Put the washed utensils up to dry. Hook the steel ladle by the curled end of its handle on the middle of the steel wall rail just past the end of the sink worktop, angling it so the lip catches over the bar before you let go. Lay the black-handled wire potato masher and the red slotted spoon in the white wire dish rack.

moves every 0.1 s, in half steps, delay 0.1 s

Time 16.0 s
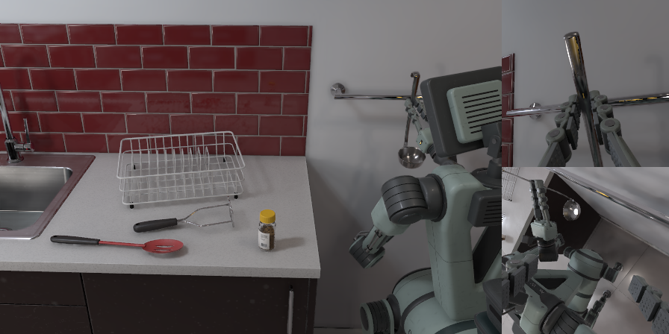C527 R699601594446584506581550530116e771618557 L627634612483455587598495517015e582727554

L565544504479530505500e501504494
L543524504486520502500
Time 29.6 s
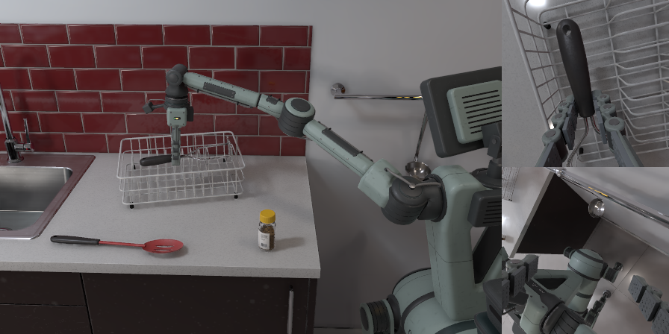C527 R699601594446584506581550530116e771618557 L444662580491600498482500598021e530624565

L494570504
L497558501
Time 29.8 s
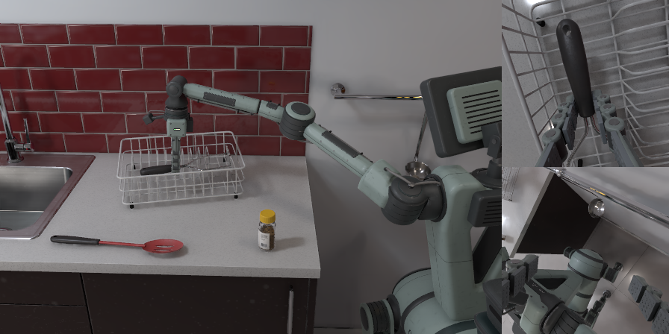C527 R699601594446584506581550530116e771618557 L443670581492600498482500598021e530627568

L498544499
L500526500
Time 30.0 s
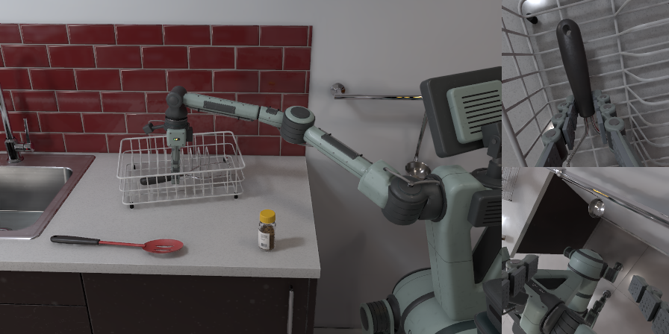C527 R699601594446584506581550530116e771618557 L442677580492600498482500598021e531630569

L500512500
L502504501
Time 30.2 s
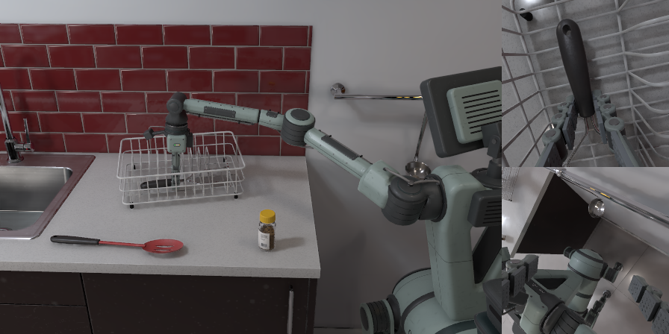C527 R699601594446584506581550530116e771618557 L442679580491600498482500598021e531631570

hold
hold
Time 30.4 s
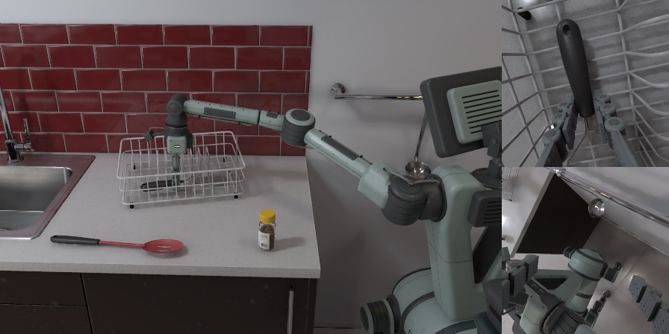C527 R699601594446584506581550530116e771618557 L442680581492600498482500598021e531631570

hold
L500500500500500500517
hold
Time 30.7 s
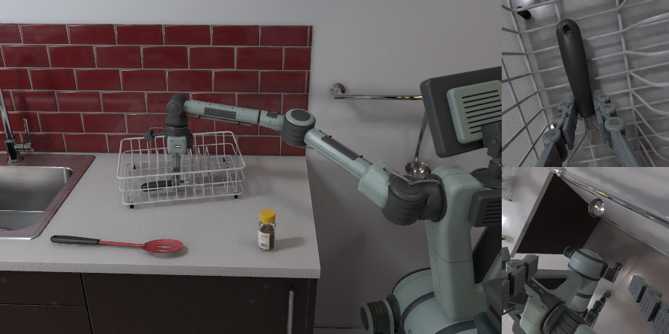C527 R699601594446584506581550530116e771618557 L442680581492600498482500598021e531631570

hold
hold
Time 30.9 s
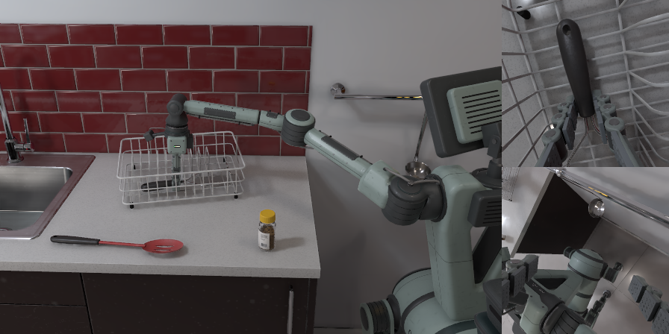C527 R699601594446584506581550530116e771618557 L442680581492600498482500598028e531631570

hold
hold
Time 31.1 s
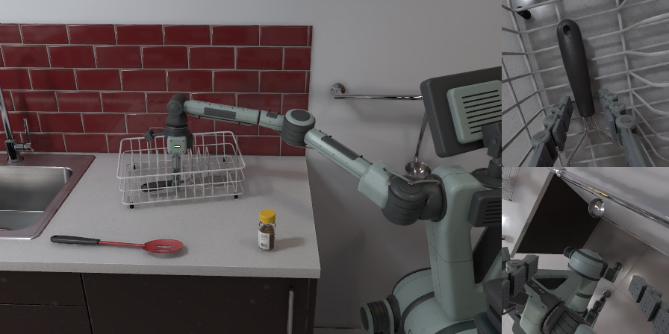C527 R699601594446584506581550530116e771618557 L442680581492600498482500598038e531631570

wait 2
L500490500
L500478500
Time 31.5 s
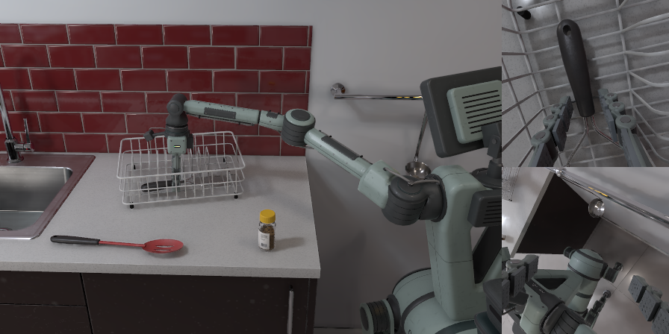C527 R699601594446584506581550530116e771618557 L442679581492600498482500598038e531631570

L501458498
L504440496
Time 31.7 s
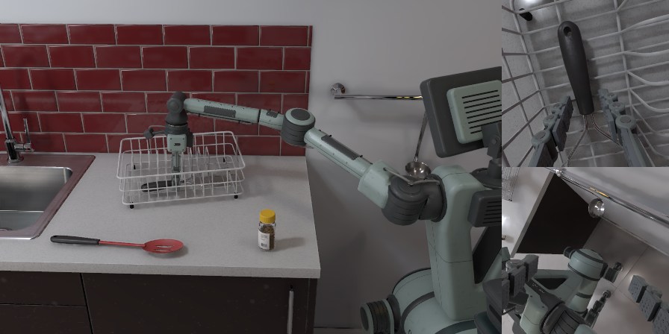C527 R699601594446584506581550530116e771618557 L442676581492600498482500598038e530629568

L506420492
L505410485500500500511
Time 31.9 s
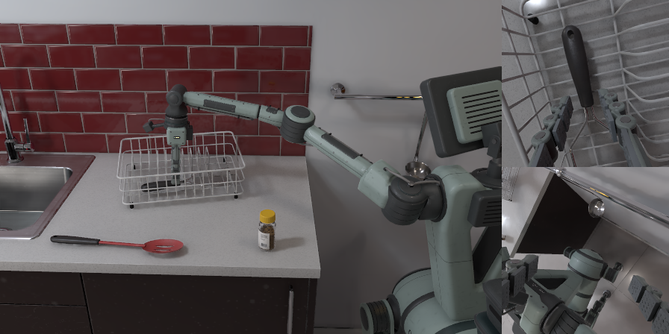C527 R699601594446584506581550530116e771618557 L443669580492600498482500598038e530624566

L496418469501504503500
L483436449500508504500
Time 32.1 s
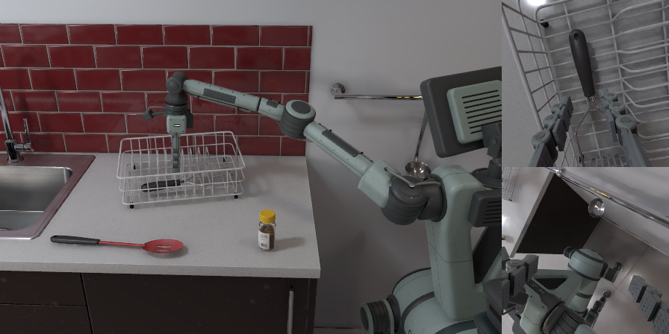C527 R699601594446584506581550530116e771618557 L443659578491600498482500598038e529620563

L466464425500510504500
L453488407501514507500
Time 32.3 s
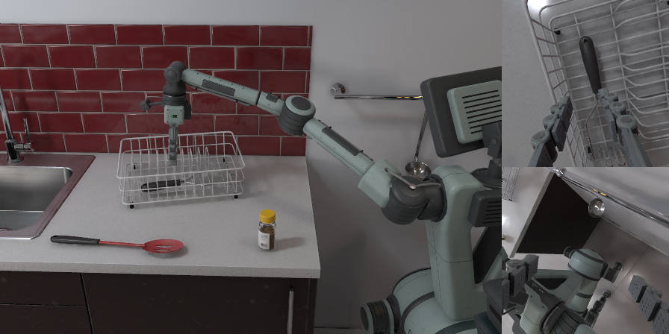C527 R700601594446584506581550530116e771618557 L441652572489599499486500599048e527617558

L445506396500516509500
L444512393500516509500
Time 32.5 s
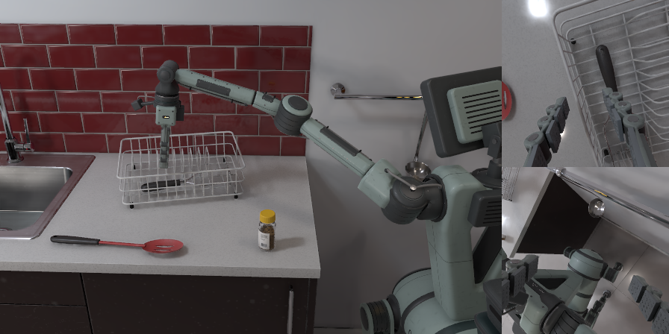C527 R699601594446584506581550530116e771618557 L435652561486599500492499600049e524617554

L443520395500516509500
L443526395499516511500
